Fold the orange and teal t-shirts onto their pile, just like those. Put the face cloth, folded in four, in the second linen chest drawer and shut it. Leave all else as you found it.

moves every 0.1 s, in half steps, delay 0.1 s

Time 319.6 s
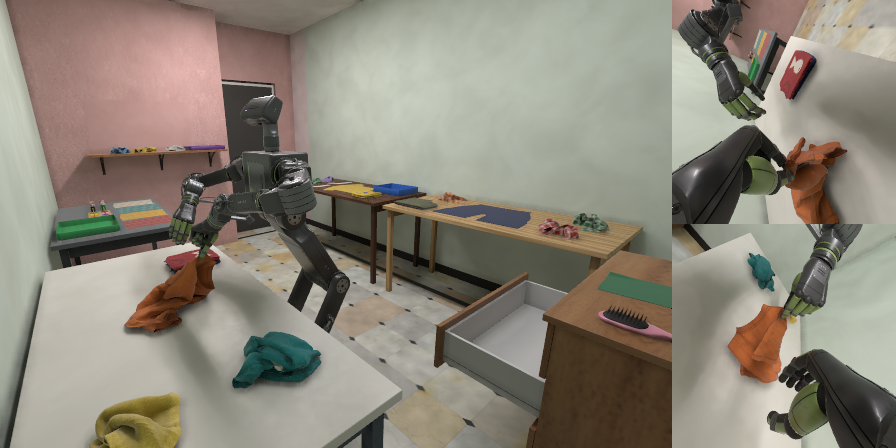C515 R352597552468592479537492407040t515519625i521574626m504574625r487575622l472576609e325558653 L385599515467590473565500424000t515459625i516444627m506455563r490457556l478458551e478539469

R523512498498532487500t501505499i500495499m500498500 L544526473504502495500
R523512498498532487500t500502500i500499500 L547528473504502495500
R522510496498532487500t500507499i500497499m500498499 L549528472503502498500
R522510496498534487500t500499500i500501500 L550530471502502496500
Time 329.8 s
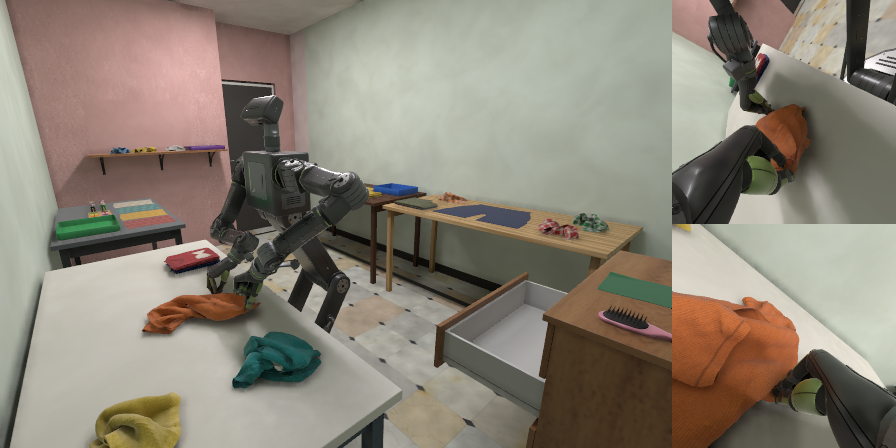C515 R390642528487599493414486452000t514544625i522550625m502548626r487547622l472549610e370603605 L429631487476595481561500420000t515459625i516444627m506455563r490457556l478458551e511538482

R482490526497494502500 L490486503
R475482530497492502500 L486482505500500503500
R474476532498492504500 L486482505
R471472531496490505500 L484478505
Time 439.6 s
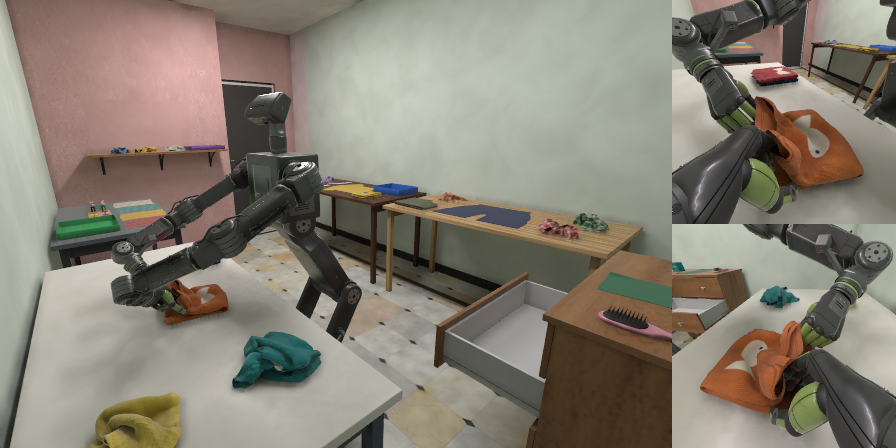C515 R353635518552579533553500415031t515524624i521570625m504570625r488570622l472572609e347575583 L374635490552579532553500415018t515476624i515430625m506456574r490460566l479461559e425569473

R479468491490500517500 L487468482490498517500
R481462494489500518500e479474525 L491462484489500518500e531472458
R488454501485500523500 L501454487487500522500
R497448510484500526500 L510448493484500526500
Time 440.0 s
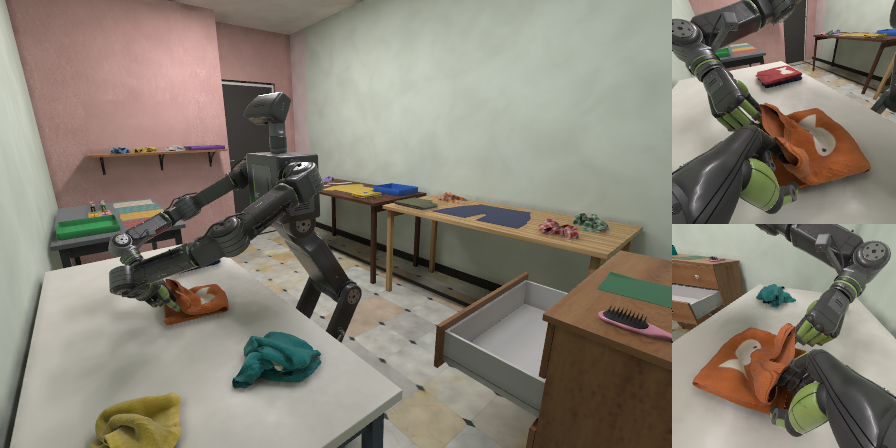C515 R348630516543586527553500415031t515524624i521570625m504570625r488570622l472572609e343571587 L371630486543586527553500415018t515476624i515430625m506456574r490460566l479461559e429565466

R506442518483500527500 L518442497483498527500
R511440522482500526500 L522440499483500527500
R516440525483500525500 L527440503484500526500
R520442527485500523500 L530442503486500525500e564464463
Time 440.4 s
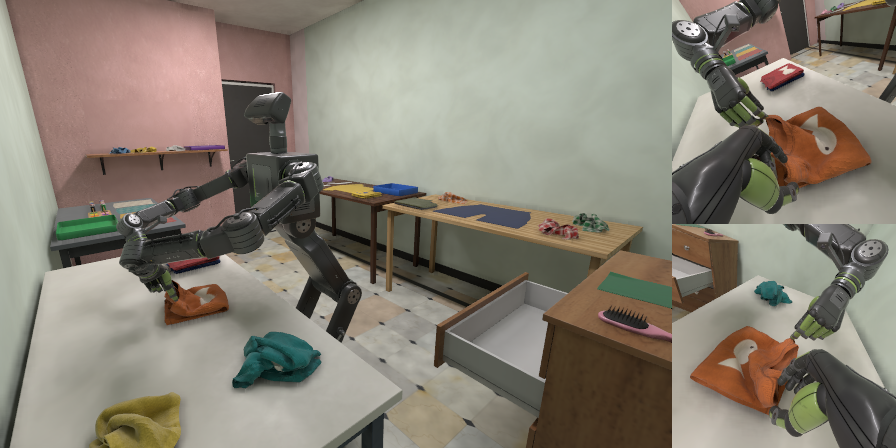C515 R348619518525596515553500415031t515524624i521570625m504570625r488570622l472572609e338566603 L372618484525596516553500415018t515476624i515430625m506456574r490460566l479461559e444559453

R523446528487500522500 L532446504487500522500
R523452525489500518500 L531452505489500518500
R515472517 L519472506
R506490505
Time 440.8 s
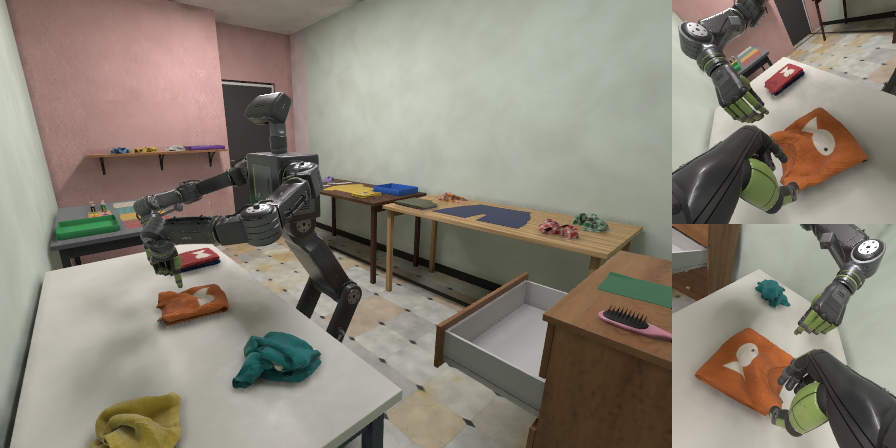C515 R351608523510599506553500415031t515524624i521570625m504570625r488570622l472572609e336560615 L377608485510599506554500416018t515476624i515430625m506456574r490460566l479461559e457552446

R500498500500500500500
L500498500500500500500
R501498502
hold
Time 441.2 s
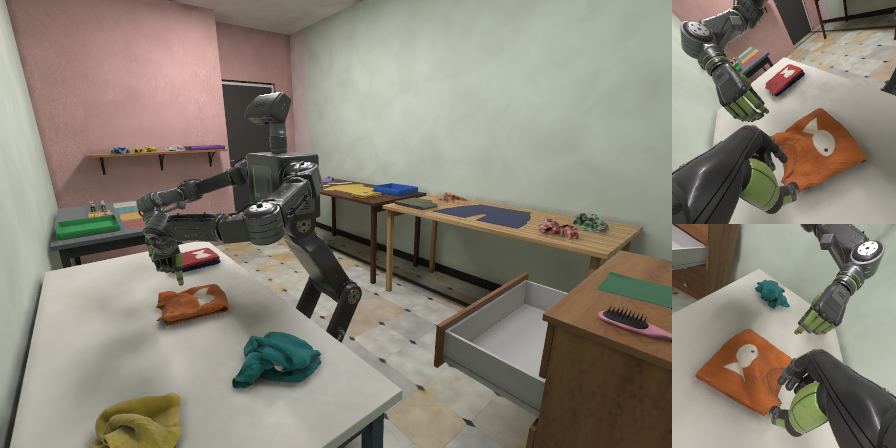C515 R351606524507600504553500415031t515524624i521570625m504570625r488570622l472572609e336560616 L378606485508600505554500416018t515476624i515430625m506456574r490460566l479461559e458551446

L504498502
hold
R503510498t500503500i500499500r500499500l500499500 L497510502t500498500i500503500
R507528492t500508499i500496500m500498500 L489528505502502499500t500491499i501510498m500500498r500499498l500500499
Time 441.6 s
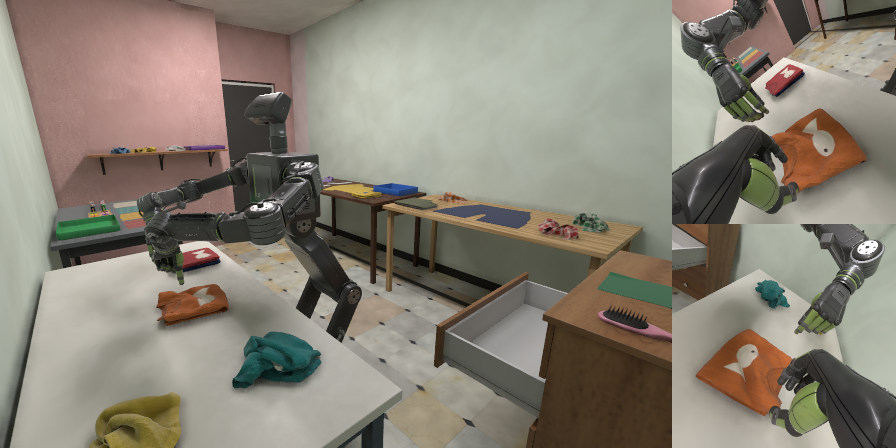C515 R352606524507600504553500415031t515524624i521570625m504570625r488570622l472572609e336560616 L379606485507600505554500416018t515476624i515430625m506456574r490460566l479461559e458551446

R511544487500500503500t500503499i500499500m500499500 L483546510500502497500t500497500i500504499m500500499r500499500l500501500
R513554483498500504500t500498500e505520484 L478556514500500497500t501490498i501510498m500500498r500500498l500500498
R514560482498498504500e507522480 L475560513500500497500t500504501i499495501m500500501r500500501l500500501
R511562482498500504500e510528480 L475562513503500498500
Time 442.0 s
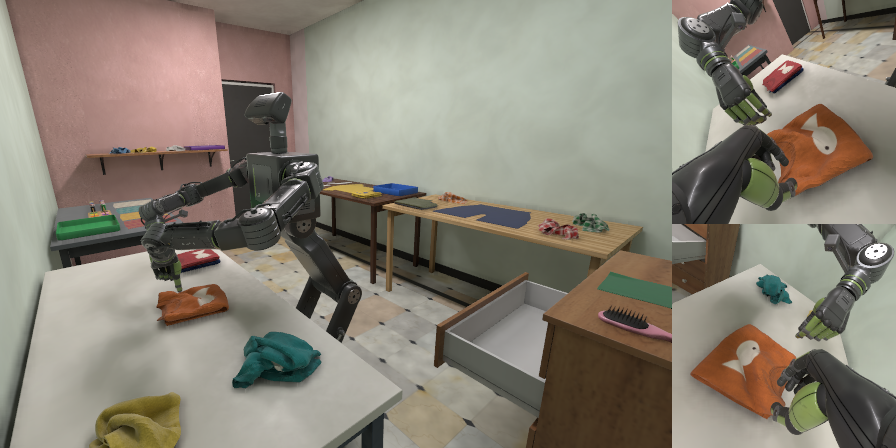C515 R353613522506600504553500415024t515529624i521567625m504569625r488569622l472571609e337564614 L376614486509599505553500415009t515471623i516436624m506456573r490459565l479461559e453556448

R514560482497500502500e511528482 L475558513503500498500
R512552486497500502500e511526482 L481550511
R509534491 L487534509500500500500
R505514496500500503500
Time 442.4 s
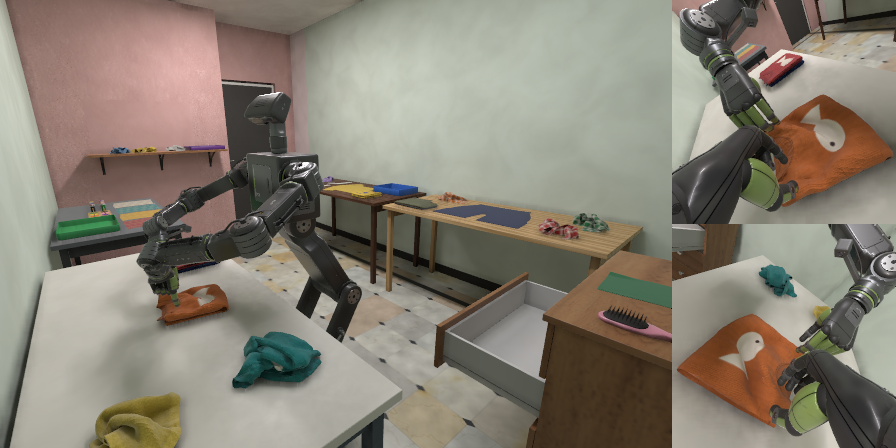C515 R356628517504600503553500415028t515526624i521568625m504569625r488569622l472571609e339569610 L370628489512599508553500415015t515474624i515432625m506456574r490459566l478461560e446563453

hold
hold
L502498499
hold
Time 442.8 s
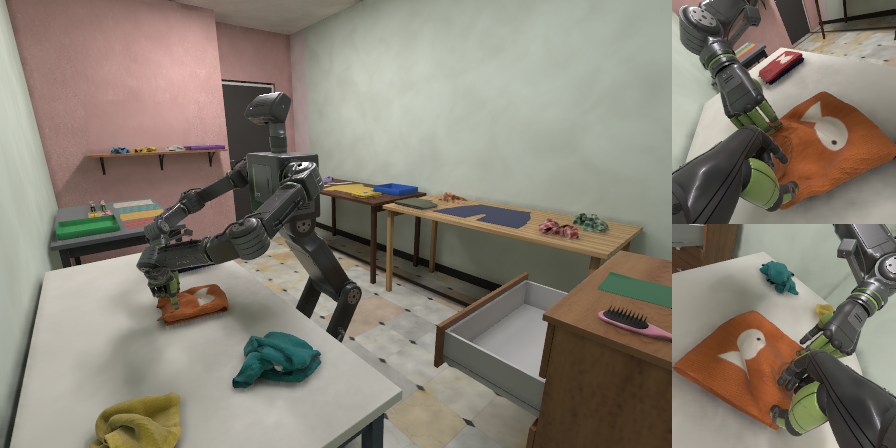C515 R356630517503600502553500415028t515525624i521568625m504569625r488569622l472571609e340570609 L369630490511599508553500415015t515474624i515432625m506456574r490459566l478461560e445564454

L501498502
R501508502 L501508502
R500526503 L503526500
R500540503 L504540499
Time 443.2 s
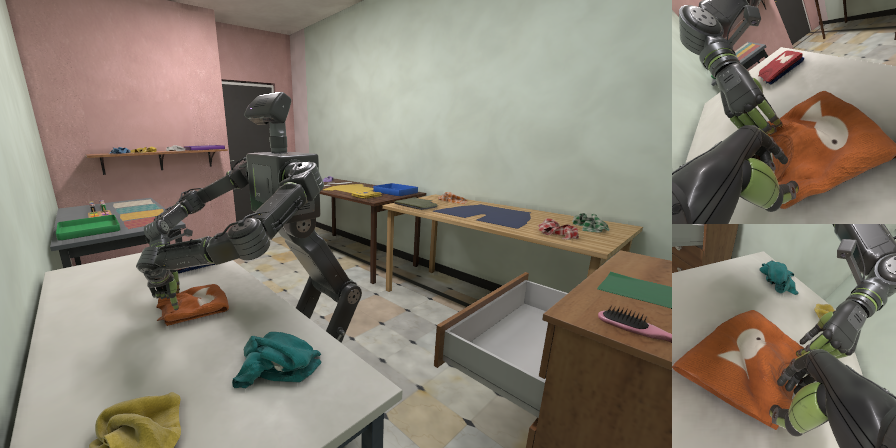C515 R356631517503600502553500415028t515525624i521568625m504569625r488569622l472571609e340570609 L369631489511599507553500415015t515474624i515432625m506456574r490459566l478461560e445564455

R501544504 L503544498
R501536504 L502536499
R501522502 L503520500
R503510500 L503508500
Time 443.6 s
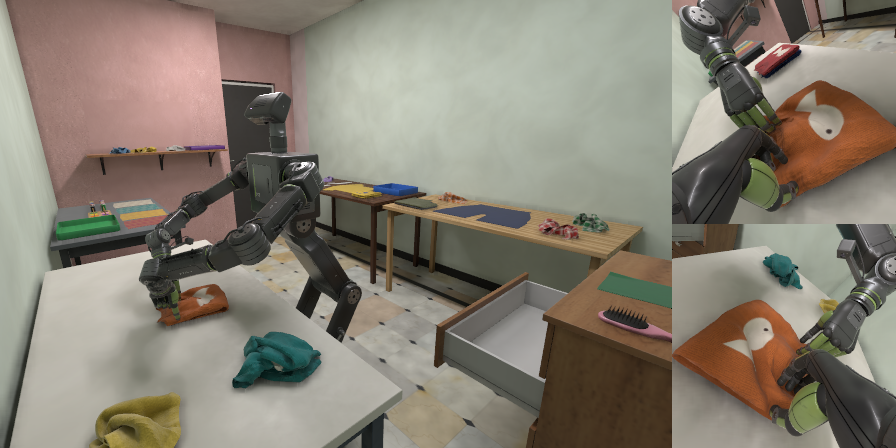C515 R356640517503600502553500415028t515525624i521568625m504569625r488569622l472571609e342574609 L369640489512599508553500415015t515474624i515432625m506456574r490459566l478461560e444569457

R501506502 L503504500
R501506502 L501504502
Rm500500501 L500504500
L502504499i500499501
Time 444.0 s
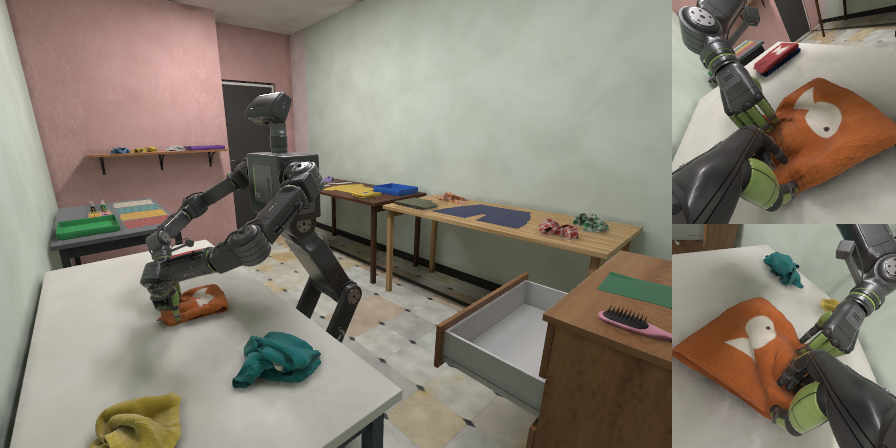C515 R356641517503600502553500415027t515525624i521568625m504568625r488569622l472571609e342575608 L369641489511599507553500415015t515474624i515432625m506456574r490459566l478461560e444570458

R501506504 L503504500
Ri500502501 L503504500i500498501
Rm501501501
Lt499501500
Rt500500501m500502502 Li499498500
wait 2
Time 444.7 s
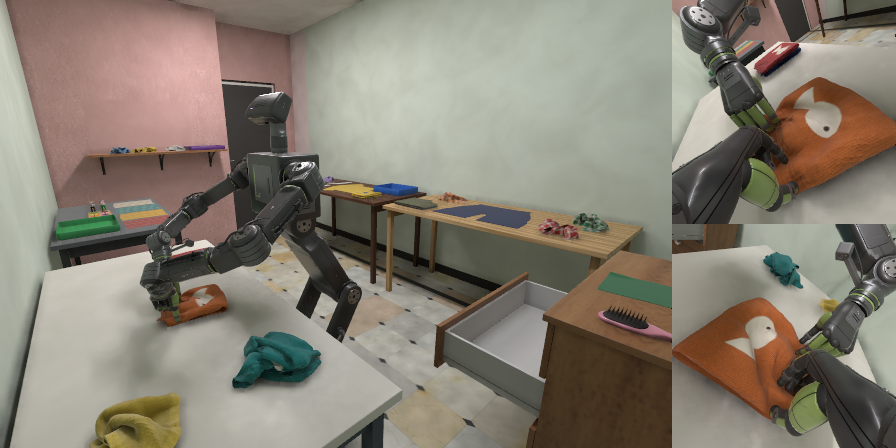C515 R356641517503600501553499415027t515525625i521568625m504568625r488569622l472571609e342575608 L369641489511599508553501415015t515475624i515432625m506456574r490459566l478461560e444570458

Rt500507499i500495500m500495500r500495500l500495500 Lt500495500i500504500
L501504502499500498500
R501506502t500507500i500494500m500494500r500495500l501495500 L501506502t500495500i500505500
Rt500504500i500494500m500495500r500495500l501495500 Lt500495500i500506500
R499508506t500504500i500494500m500495500r500495500l500495500 Lt500495500
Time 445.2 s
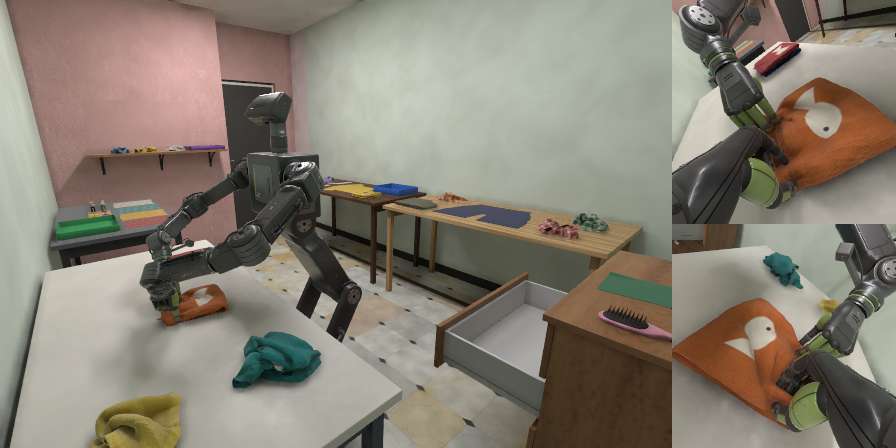C515 R356641517503600501553499415018t515531624i521564626m504564625r488564622l472566609e342575608 L369642489511599508553501415011t515471625i515435626m506456574r490459566l478461560e444570458

Rt500506500i500493500m500495500r500495500l500495500 Lt500495500i500501500
Ri500492499m500494499r500495500l500495500 Lt500494499i500501499
Rt500507500i500497499m500494500r500495500l500495500 Lt500493499
R500508507t500508499m500494500r500495500l500495500
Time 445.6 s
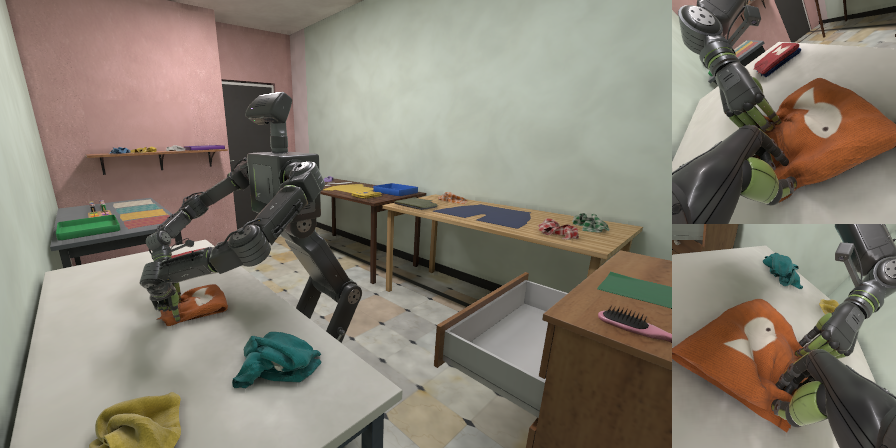C515 R356641517503600501553499415010t515534625i521559627m504559626r488558622l472560609e342575608 L369641489511599508553501415007t515468625i515435626m506456574r490459566l478461560e444570458

Rt500509499m500494500r500495500l500495500 Lt500495500
Rt500509499m500499499r500495500l500495500 Lt500495500i500501500
Rr500495500l500495500 Lt500494500
Rt502517493i499491497m500493497r500498500l500498500 Lt500493499
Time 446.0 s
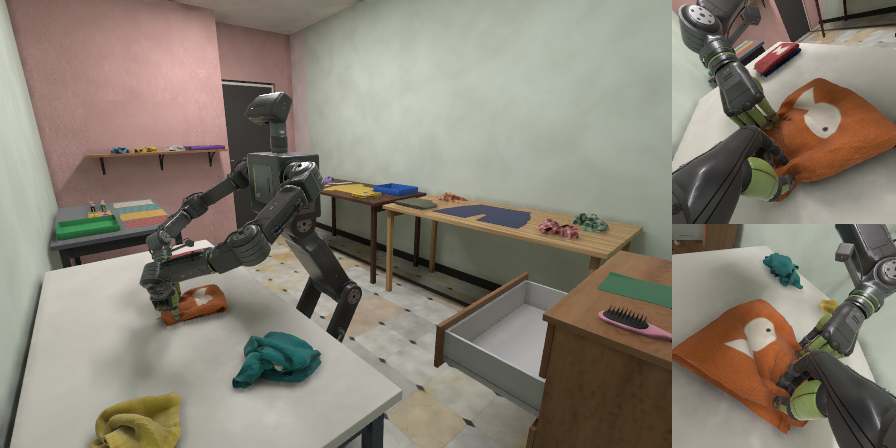C515 R356641517503600501553499415004t515539626i521559626m504556626r488551622l472553609e342575608 L369641489511599508553501415004t515464625i515434626m506456574r490459566l478461560e444570458

R499506506t504530485i499483493m501489496 Lt501491499
Rt506539477i498477490m501486494
L503504500t501490496i501510497l501500499
R500508507 Lt503476489i504525491m500500497r500500498l501500497
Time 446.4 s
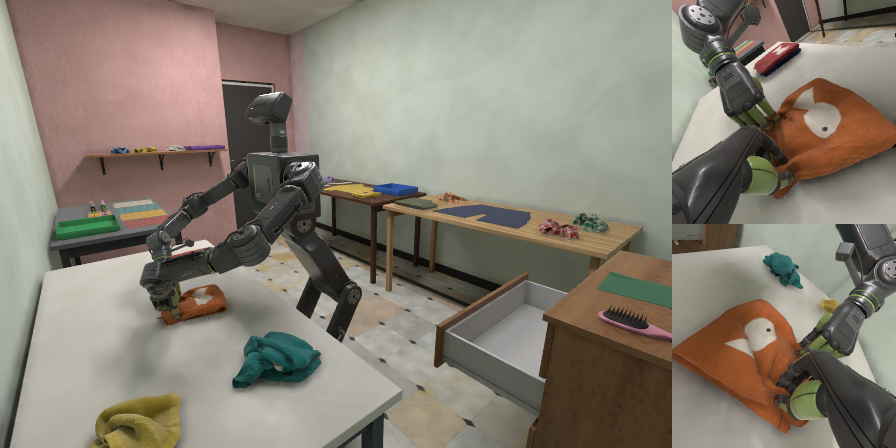C515 R356641517503600501553499415001t515541625i524558626m504557626r488550622l472551609e342575608 L369641489511599508553501415000t515460626i515433626m506456574r490459566l478461560e444570458

Rm501486494 L503506500t505465480i507537483r500500497
Lt505465479i507537481m500500497l501500497
L504504502m500500497r500500497l501500497
R502508506i492481491 L504506502m500500497r500500497
